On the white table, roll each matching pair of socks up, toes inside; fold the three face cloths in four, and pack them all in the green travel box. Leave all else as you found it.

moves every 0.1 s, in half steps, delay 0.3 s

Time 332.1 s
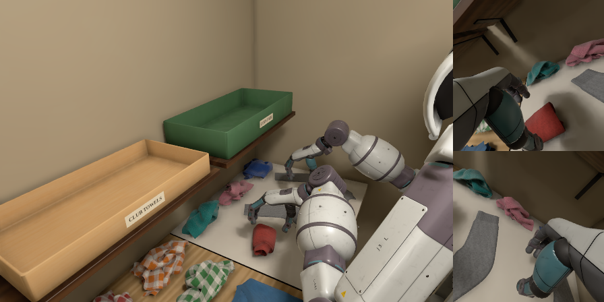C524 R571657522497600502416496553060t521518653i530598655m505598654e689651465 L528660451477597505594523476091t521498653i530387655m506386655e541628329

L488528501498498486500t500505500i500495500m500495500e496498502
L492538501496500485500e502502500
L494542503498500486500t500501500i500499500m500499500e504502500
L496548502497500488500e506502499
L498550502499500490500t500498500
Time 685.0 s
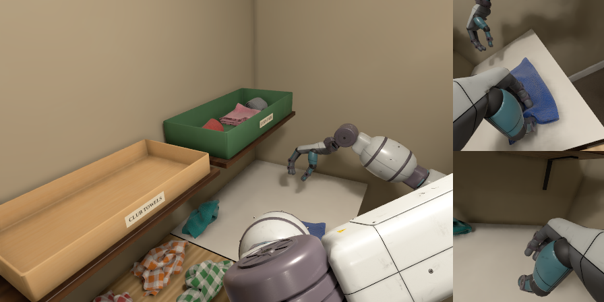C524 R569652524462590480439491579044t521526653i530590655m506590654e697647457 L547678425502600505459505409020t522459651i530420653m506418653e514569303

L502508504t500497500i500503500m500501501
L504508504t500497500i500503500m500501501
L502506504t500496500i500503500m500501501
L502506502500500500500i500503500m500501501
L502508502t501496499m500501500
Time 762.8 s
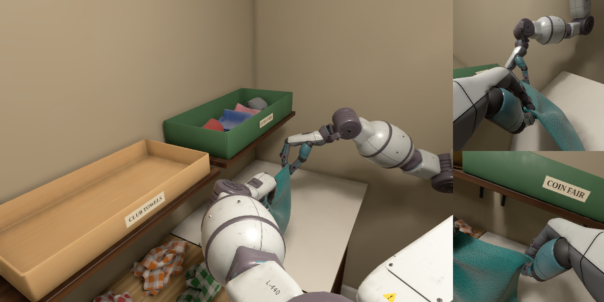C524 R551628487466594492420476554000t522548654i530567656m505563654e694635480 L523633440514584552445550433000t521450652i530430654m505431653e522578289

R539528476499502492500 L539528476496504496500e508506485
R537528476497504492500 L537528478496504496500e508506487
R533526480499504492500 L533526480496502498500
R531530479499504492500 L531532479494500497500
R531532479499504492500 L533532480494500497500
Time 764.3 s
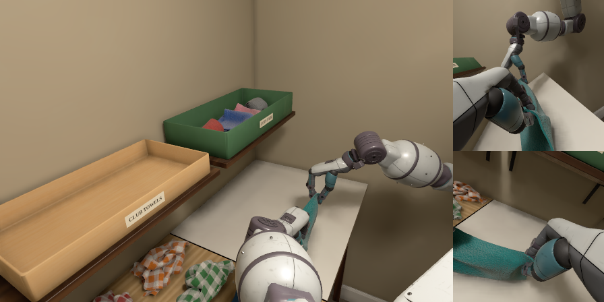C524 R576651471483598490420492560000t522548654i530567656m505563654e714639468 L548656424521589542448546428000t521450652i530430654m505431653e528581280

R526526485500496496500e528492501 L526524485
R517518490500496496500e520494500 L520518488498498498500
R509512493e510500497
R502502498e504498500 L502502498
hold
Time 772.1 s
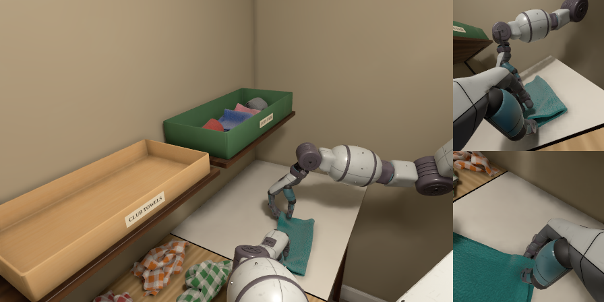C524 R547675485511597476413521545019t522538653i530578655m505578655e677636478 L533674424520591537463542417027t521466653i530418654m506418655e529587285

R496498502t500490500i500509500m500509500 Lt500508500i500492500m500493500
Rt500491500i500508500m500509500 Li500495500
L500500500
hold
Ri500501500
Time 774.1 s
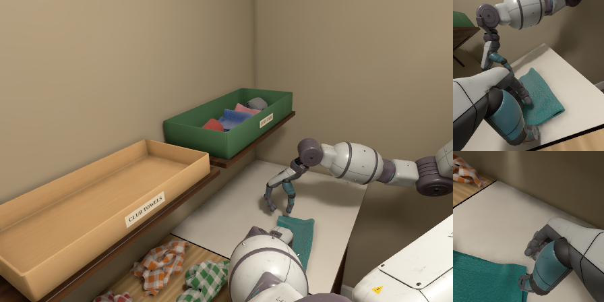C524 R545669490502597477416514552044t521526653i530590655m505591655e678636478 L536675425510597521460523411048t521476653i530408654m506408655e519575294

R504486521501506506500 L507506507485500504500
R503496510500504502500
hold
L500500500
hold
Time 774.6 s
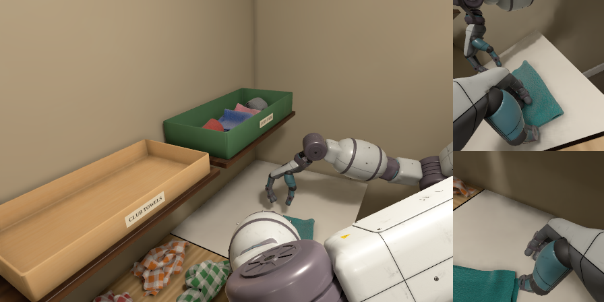C524 R546665496494597477419509558044t521526653i530590655m505591655e681636478 L538677427503600507459507409049t521476653i530407654m506407655e515569303

hold
R500498502500500502500
R501494510500502504500
R505486525499506508500e511506489
R513476544499512512500e515516476
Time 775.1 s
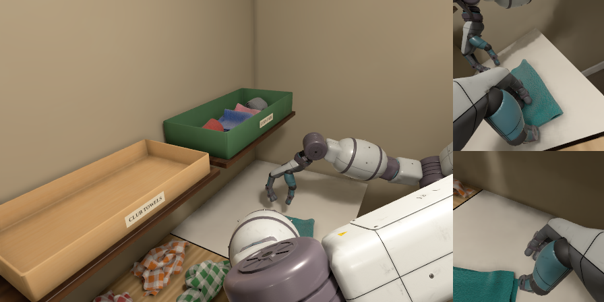C524 R546664496494597476419509559044t521526653i530590655m505591655e681636478 L538677427503600506459507409049t521476653i530407654m506407655e515569303

R523470561498516516500e521522462
R537470575500520518500e527526455
R548468586502522520500e530526451 L500498500500500502500
R560476590502522518500e530526449 L500500500
R563484584502522514500e528524453
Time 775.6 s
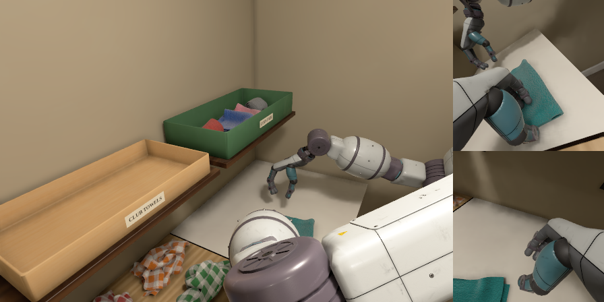C524 R549659506483596476424503565044t521526653i530590655m505591655e686640472 L538677427503600506459507409049t521476653i530407654m506407655e515569303

R560488572503520510500e523518462
R546494552503514506500e517512472
R527498527e508506483
R509498511502504500500e503502494
Re500500498
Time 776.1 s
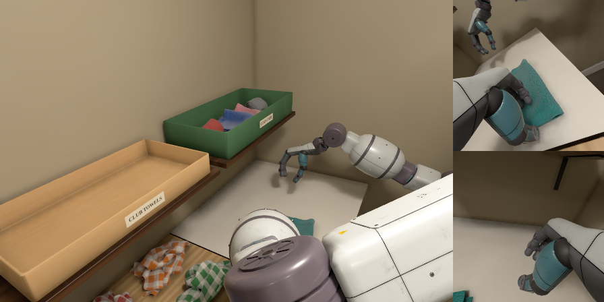C524 R562653526466592482437492577044t521526653i530590655m505591655e692645462 L538677427502600506459507409049t521476653i530407654m506407655e515569303

hold
hold
hold
hold
R498498500
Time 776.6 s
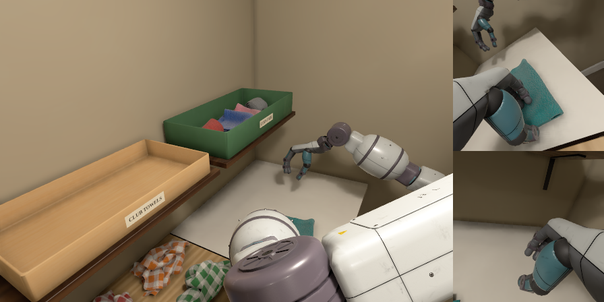C524 R564653528465592484439491579044t521526653i530590655m505591655e692645461 L538677427502600506459507409049t521476653i530407654m506407655e515569303

R498494500
hold
hold
hold
hold
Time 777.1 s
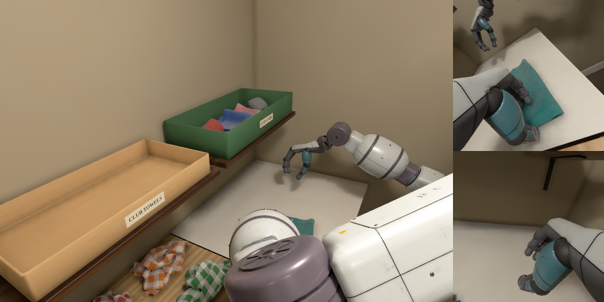C524 R564652528465592484439491579044t521526653i530590655m505591655e692645461 L538677427502600506459507409049t521476653i530407654m506407655e515569303

L500502502
L502504502498500500500
L502506502
L502506502498500500500
L500508502498500500500
L500506502
L500506502498500502500
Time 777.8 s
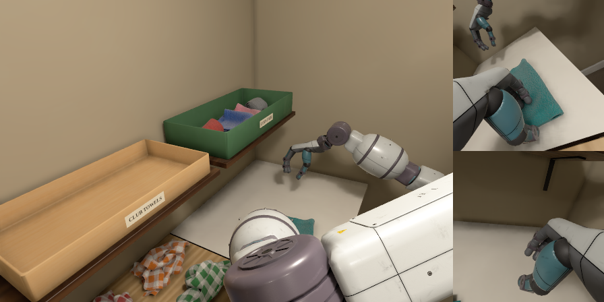C524 R564652528465592484439491579044t521526653i530590655m505591655e692645461 L538678428502600505459506409049t521476653i530407654m506407655e515570304

Lt501501500
hold
hold
L500506500t500499500m500499500
L500506502500500498500t500494500i500502500m500501500
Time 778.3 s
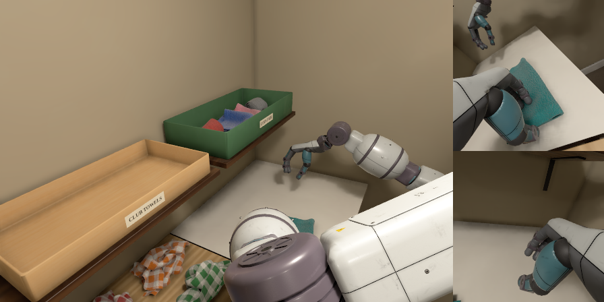C524 R564652528465592484439491579044t521526653i530590655m505591655e692645461 L539678428502600504459505409049t521477653i530408654m506408654e514570305

L502506504t501490499i500505500m500502500
L502504504t501488498i500506499m500503500
L502504504t501490498i500506499m500503500
L502506504500500500500t500493499i500506499m500503500
L502506504t500495500i500505500m500503500
Li500504500m500502500
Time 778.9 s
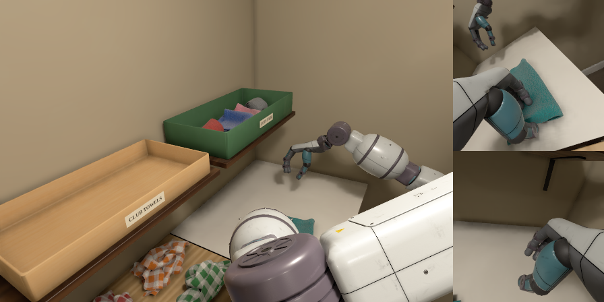C524 R564652528465592484439491579044t521526653i530590655m505591655e692645461 L539678429503600505459506409035t522467652i530413654m506412653e514570306

L500504502t500496500i500505500m500502501
L500506504500500500500t500496499i500505499m500503500
L502506504i500505499m500503500
L502506504t500496499i500505499m500503500
hold
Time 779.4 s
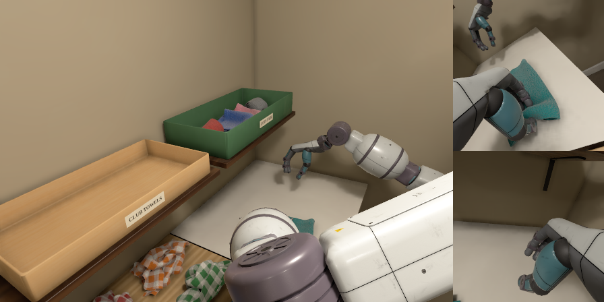C524 R564652528465592484439491579044t521526653i530590655m505591655e692645461 L540678430503600506459506409023t522460651i530418654m506417653e514571307

L500506504500500500500
L502506504t500497500i500503500m500501501
L502506504
L502506504t500496499i500503500m500501500
Lt500494499i500503500m500501500
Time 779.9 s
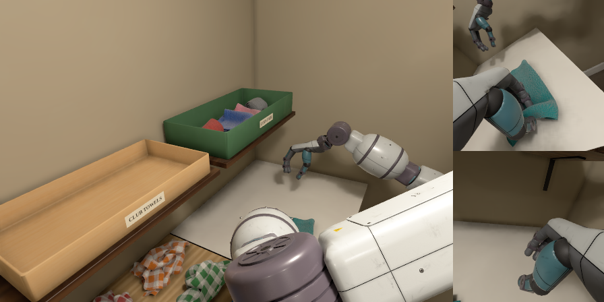C524 R564652528465592484439491579044t521526653i530590655m505591655e692645461 L540679431503600507459507409016t522458651i530422653m506421653e515571307

L500506502
Lm500501501
Lt500494499i500503500m500501501
Lt500493498
Li500503499m500502500
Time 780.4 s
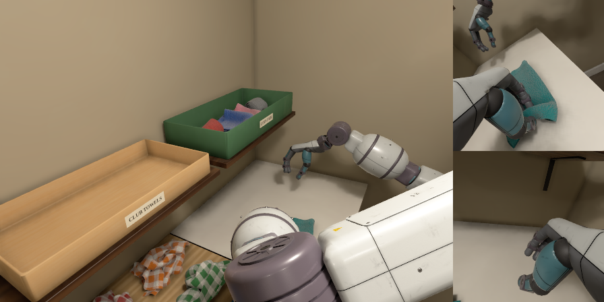C524 R564652528465592484439491579044t521526653i530590655m505591655e692645461 L540678432503600507459507409013t522458652i530425653m506424653e514572308

Lt500492498i500504499
Lm500502500
hold
hold
Lm500502500
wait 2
L498506498t500492498
hold
Li499504499
L500506500t501492498
hold
Lm500502500
Lt501491498i500504499
L500500502
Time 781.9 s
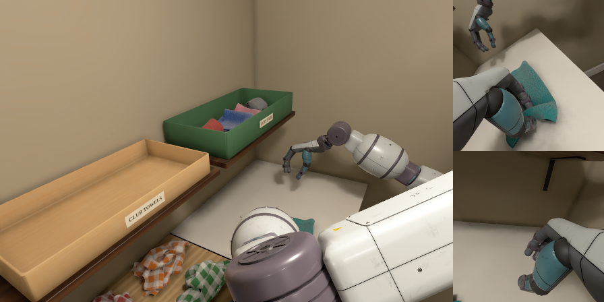C524 R564652528465592484439491579044t521526653i530590655m505591655e692645461 L541678432503600507459507409012t522458652i529426653m506425653e514572308

L500492504500498500500i500505499m500503499
L503480510
L504470517i500505499
L507464523498500500500t500492498i500505499
L509466523m500503500
L511466525498500502500
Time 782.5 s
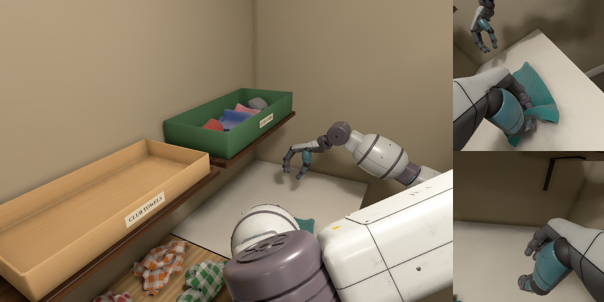C524 R564652528465592484439491579044t521526653i530590655m505591655e692645461 L541675434503600507460507409008t522455652i529427653m506426653e514570308

L511468525i500505498
R500500500 L513470528498500502500t500491498i500506499m501503499
L515478530496500500500e490488533
L516478534496500502500t500491497
L516482536494500501500t500490497i500507498m500504499
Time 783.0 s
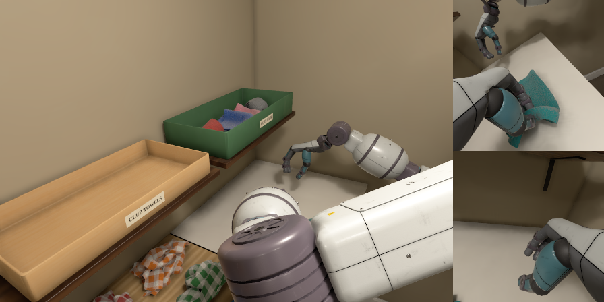C524 R564652528465592484439491579044t521526653i530590655m505591655e692645461 L544666440502600505460506409007t522455653i529428654m506427654e512568313

L518482538494500503500
L516484538494500503500
L518490538491500505500t500489497m500504499
L518494538491500505500i500507498
L519500541491500505500
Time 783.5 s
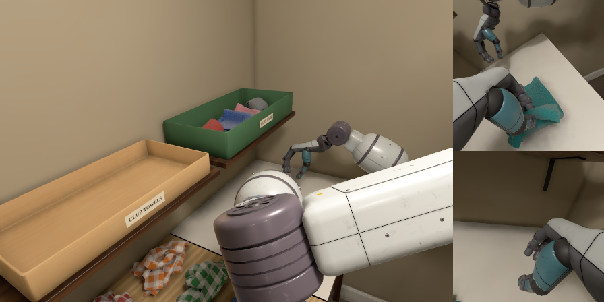C524 R564652528465592484439491579044t521526653i530590655m505591655e692645461 L548661449501600500460501409007t522455653i530429654m506428654e510566324

L517504542489502505500e500496566
L517508542487502507500e501494573
L517510542487502507500t500488496e503496575
L520516539487502507500i500507498m500504499
L518516538485502506500
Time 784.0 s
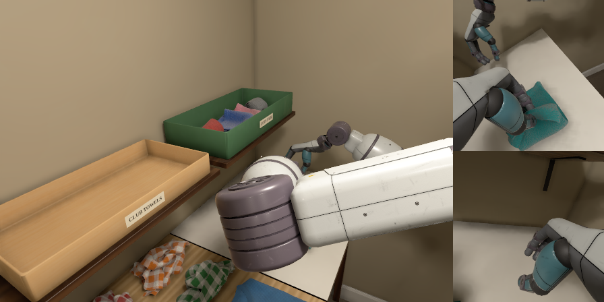C524 R564652528465592484439491579044t521526653i530590655m505591655e692645461 L552661459496600491459491409006t523456653i530429654m506429654e510565339

L516516536485502508500
L518520534485502508500t500487496
L518526532483504508500
L516528532483504508500
L513524528485504508500
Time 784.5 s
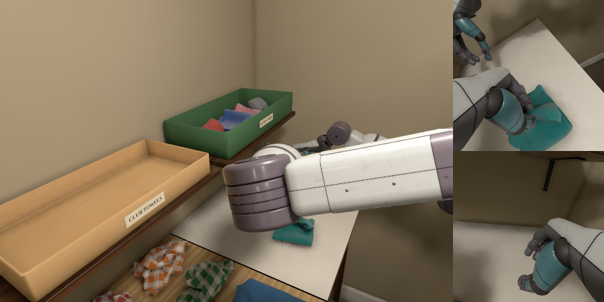C524 R564652528466592484439491579044t521526653i530590655m505591655e692645461 L556666468490597479459477412006t523456653i530430654m506430654e513566357

L510522519489502507500
L507512511493502505500
hold
hold
hold
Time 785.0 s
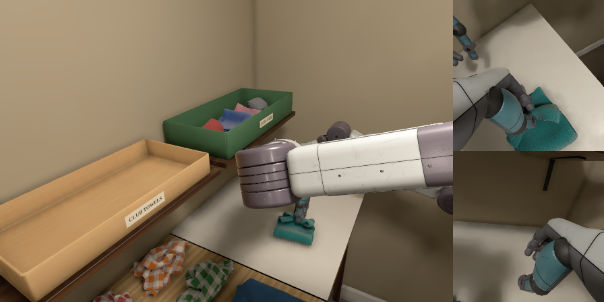C524 R564652528466592484439491579044t521526653i530590655m505591655e692645461 L559671473484593468458465416006t523456653i530430654m506430654e518568372

hold
L502502502498502500500
L504502504498504500500
L504502504498506502500e506492517
L504502504498506502500
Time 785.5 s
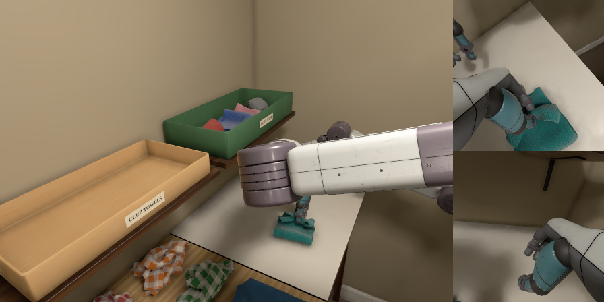C524 R564652528465592484439491579044t521526653i530590655m505591655e692645461 L559671473484593468458464417006t523456653i530430654m506430654e518568372

L503500506496506502500
L505504505496506502500
hold
hold
hold
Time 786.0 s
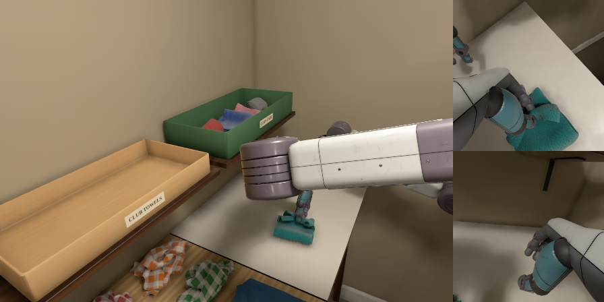C524 R564652528466592484439491579044t521526653i530590655m505591655e692645461 L560672474481592466454461420006t523456653i530430654m506430654e520567376

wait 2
L502500500t499490497i500504498m500502499
L504500502502500498500t499498499i500499500m500497500
Lt498500500i500498500
L504500502504500496500t498504500i500494501m500494500
L504498504t498502500i500497500m500498500
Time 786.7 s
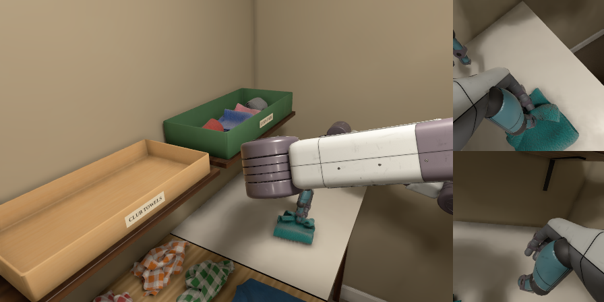C524 R564652528465592484439491579044t521526653i530590655m505591655e692645461 L561672475481592467453461420007t523456653i530429654m506429654e520567376

L504498504504500496500t499505500i499495500m500495500
L504498504504500498500t499501500i500499500m500499500
L502498502504500496500t500504500i500497500m500496500
L502498502506500497500t500501500i500499500m500499500
L502496502506500497500t500504500i500496500m500496500
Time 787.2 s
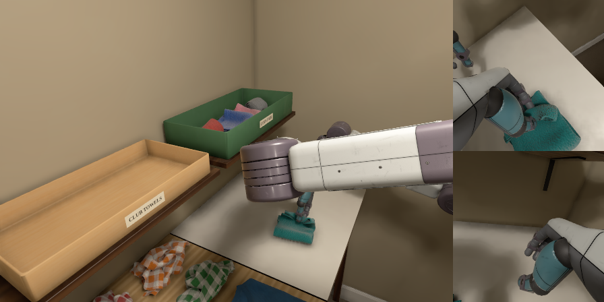C524 R564652528465592484439491579044t521526653i530590655m505591655e692645461 L561671476483594470453465419018t521461654i530423655m506423655e519568375

L502496502506500497500t501500500i500499500m500499500
L502496502506498497500t500504500i500497500m500496500
L502496502506498497500t500501500i500499500m500499500
L504494502507500495500t500504500i500496500m500496500
L502492502509500495500t500501500i500499500m501500500
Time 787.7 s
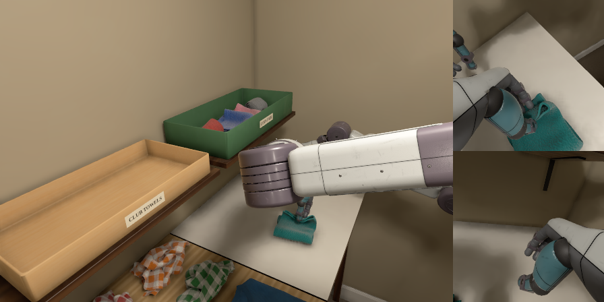C524 R564652528465592484439491579044t521526653i530590655m505591655e692645461 L562671477485596475452471417023t521464654i530420655m506420655e518569372

L502492502509498495500t500504500i500496500m500497500
L500494502511498495500t500501500i500499500m500499500
L502492502511500493500t500504500i500496500m500496500
L500492502511500493500t501500500i500500499m500499500
L500492502509498495500t501504500i500497500m500497500
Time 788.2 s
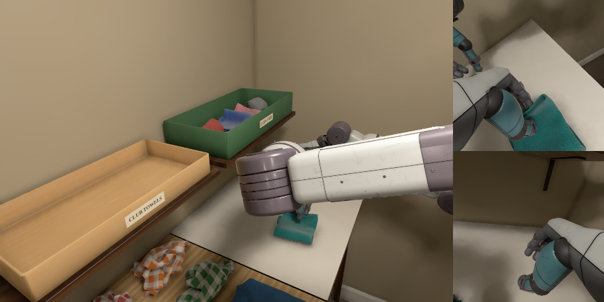C524 R564652528465592484439491579044t521526653i530590655m505591655e692645461 L563669478489598482452479415032t521468654i530416655m506416655e517570367

L500494502506498497500t500506500i500494500m500494500
L502498500t500510500i500490501m500491500
Lt500509500i500491500m500491500
hold
hold
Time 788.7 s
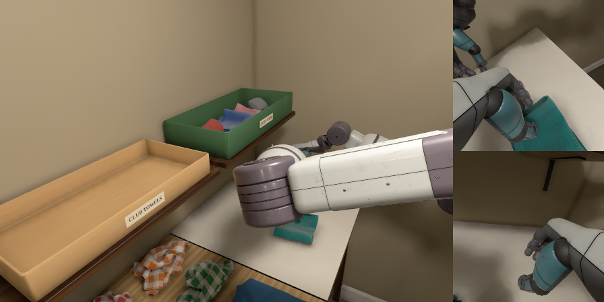C524 R564652528465592484439491579044t521526653i530590655m505591655e692645461 L563667478493599488452486413044t521474654i530409655m506409655e516571363

hold
hold
hold
L493500489502500498500i500501500m500501500
L486498478506498497500t500498500i500502500m500502500e490498467
L476498463511496493500e485500442
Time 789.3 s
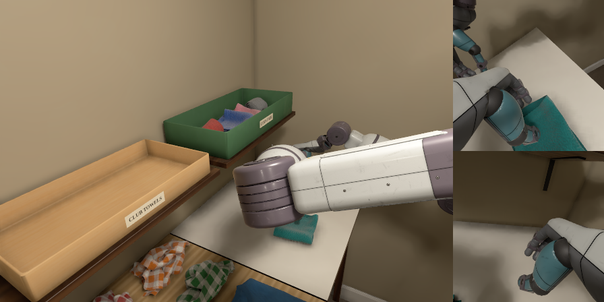C524 R564652528465592484439491579044t521526653i530590655m505591655e692645461 L563667478493599488452486413056t521480654i530404655m506404655e516571363

L473498455513496491500t500497500m500502500
L470500448515496492500
L472500450517496492500t500495499i500503499m500502499
L471502452517494492500t500499500i500501500m500502500
L475506455517494490500t500496500i500504500m500505500
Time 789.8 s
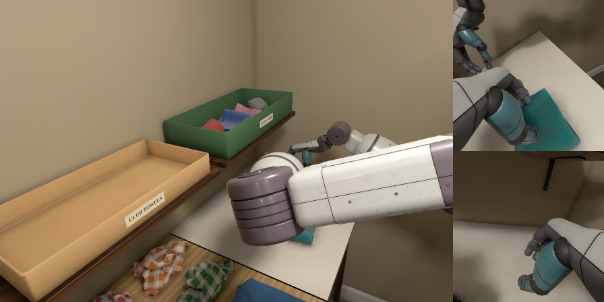C524 R564652528465592484439491579044t521526653i530590655m505591655e692645461 L558667470498600497454496411051t521477654i530406655m506406655e513572348

L477516455520496488500
L479526455520496488500t500497500i500504500m500504500
L482528462517496492500t500498500i500501500m500501500e509520439
L489522473513496495500t500494499i500503500m500502500e509514459
L495512487508498497500t500499500i500501500m500501500e507508479
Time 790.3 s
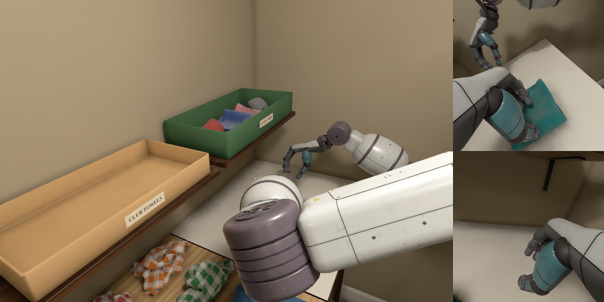C524 R564652528465592484439491579044t521526653i530590655m505591655e692645461 L552670459507599513458514410042t522473653i530410654m506411654e514577327

Lt500497500i500502500m500502500
Lt500502500m500499500
Lm500499500
hold
L500502500i500499500
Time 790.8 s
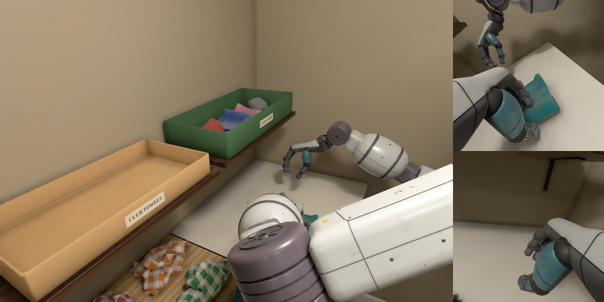C524 R564652528465592484439491579044t521526653i530590655m505591655e692645461 L550673456509598519460521411037t522470653i530413654m506413654e515579322

L500506500
L500510502
L500512502
L502514502
L502516502502500500500
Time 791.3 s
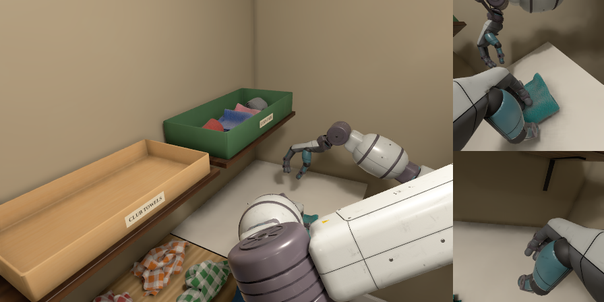C524 R564652528465592484439491579044t521526653i530590655m505591655e692645461 L550674456509598519460521411039t522472653i530412654m506412654e515579322

L500514502
L500512502
hold
hold
L500504500
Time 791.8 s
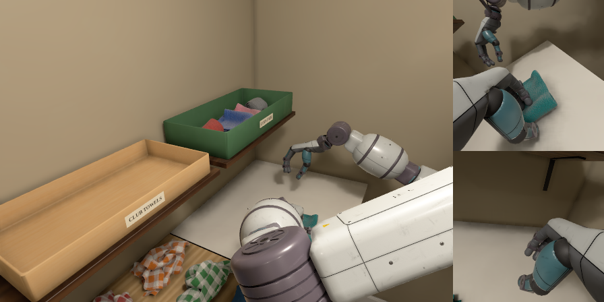C524 R564652528465592484439491579044t521526653i530590655m505591655e692645461 L550677456509598520460522411039t522472653i530412654m506412654e516582323

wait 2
L502504502502500498500t500498500i500502500m500502500
L502504504506500497500t500497500i500501500m500501500
L502504504508500497500t500493499i500503500m500502500
L502504504508500497500t500493499i500503500m500501500
L502504504509500495500t500490498i500506499m500503499
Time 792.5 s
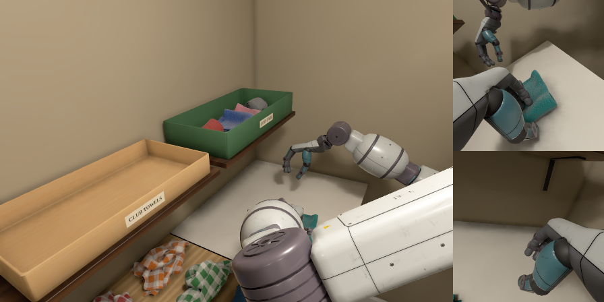C524 R564652528465592484439491579044t521526653i530590655m505591655e692645461 L551677457510597522460524412036t522470653i530414654m506414654e517583322

L502502504509500495500t501492499i500506499m500503500
L502502504508500497500t501493499i500505499m500503500
L503502506508500497500i500504499
L504504504506500497500t500496499i500504499m500503499
L502504504506500497500i500504500m500503500
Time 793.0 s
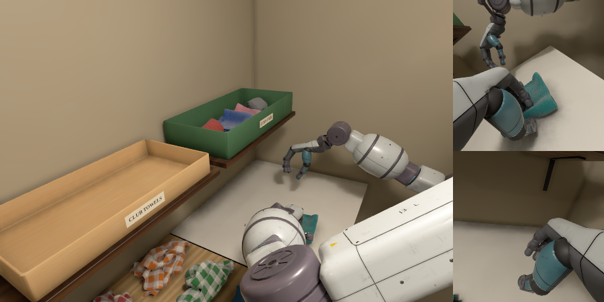C524 R564652528465592484439491579044t521526653i530590655m505591655e692645461 L551677458513595529461531414020t522459651i530419653m506418653e520589318

L502502504508500497500
L502502504508500497500t500497500i500503500
Lt500496500i500503500m500502500
L500502502502500498500i500503499
Lt500495499i500504499m500503500
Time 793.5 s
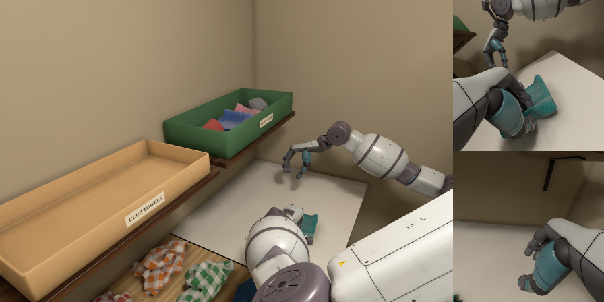C524 R564652528465592484439491579044t521526653i530590655m505591655e692645461 L552677459516593535462538416015t522457651i530423653m506421653e524595315

Lt500495499i500504499m500503500
hold
Lt500495499i500504499m500503499
Li500505499
Lt500495499m500503499
hold
Lt500494499
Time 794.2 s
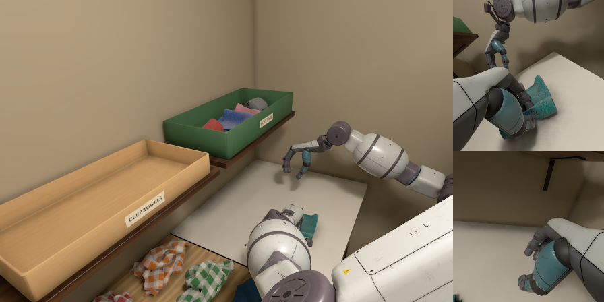C524 R564652528465592484439491579044t521526653i530590655m505591655e692645461 L552677460516592536462539416009t523455652i530425653m506424653e525597315

Lm500503500
Lt500494498i500505499
hold
Lt500494498i500506499m500503499
Lm500503499
hold
Lt500493498m500503499
hold
Lm500503499
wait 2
L500488504496498502500e478470514
L501472510492498503500e462442528
L500448518487494507500e454424535
L501434522485492506500t500493498i499505498e458422533
L502424520485488504500
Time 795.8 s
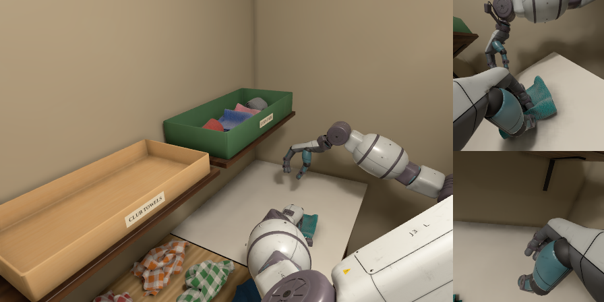C524 R564652528466592484439491579044t521526653i530590655m505591655e692645461 L552676460515593535462538415007t523454652i530427654m506427654e521592317

L500422516487486505500
L500422514488482503500
L500424514488478503500
L498422514490476503500
L498422514492474503500i500505499
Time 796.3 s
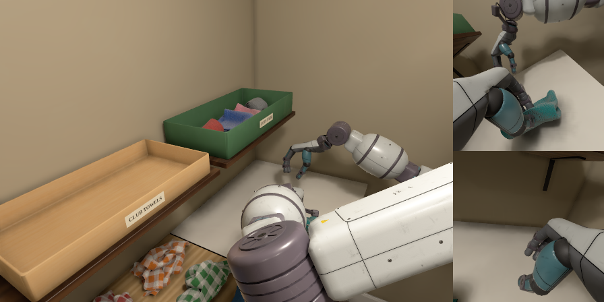C524 R564652528465592484439491579044t521526653i530590655m505591655e692645461 L552659464508596525469526409007t522454652i529427654m506427653e514578322

L499422512494474501500
L499422512494476501500e495490511
L497422512496478502500t502492498m500502499e492482513
L499422512498482502500e492480515
L499424510500484500500e492482513
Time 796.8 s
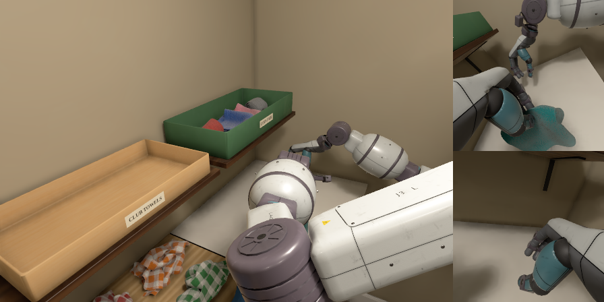C524 R564652528465592484439491579044t521526653i530590655m505591655e692645461 L552640467503598518489519402007t521454652i530427654m506427653e514578323

L499426510500484500500m500503500e492480513
L499424510502484500500e492480515
L501422510502486500500i500506499e492476517
L501424508502486500500t502491498i500506498e492476519
L499424510502486500500m500503499e491474521
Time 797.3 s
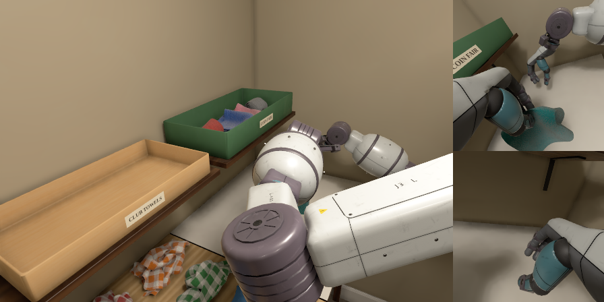C524 R564652528466592484439491579044t521526653i530590655m505591655e692645461 L551621470499598517504517402006t520454652i530427654m506428654e512573326

L499422510502486500500i500506498e491472523
L499424510502486500500e491470525
L499424512502486502500i500507498
L499422512502486502500t503491497m500504499
L499422512502486500500
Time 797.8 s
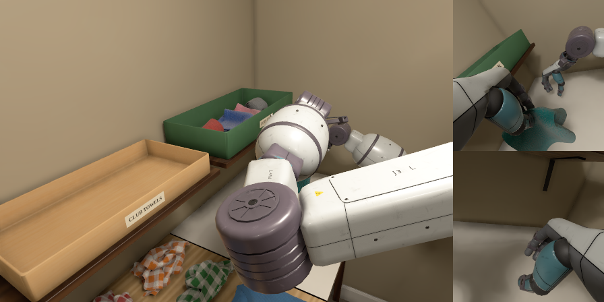C524 R564652528465592484439491579044t521526653i530590655m505591655e692645461 L551601472497598519516519403006t520454652i530427654m506428654e510566331

L499424512504488500500
L498422514504488502500i499507498e494462530
L500420514504488502500e494458532
L498418516506488503500t503490497e494456534
L500422516506488503500e496462534
